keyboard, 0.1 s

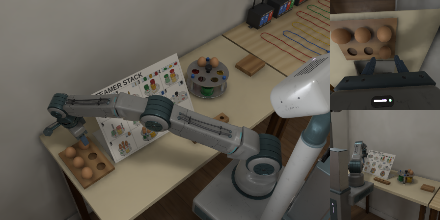R -332 1106 834, 12 98 13, -68 -1 73, 54. Base. Camera 1187, 0 75 66, 100 0 0

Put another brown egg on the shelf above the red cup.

> f10
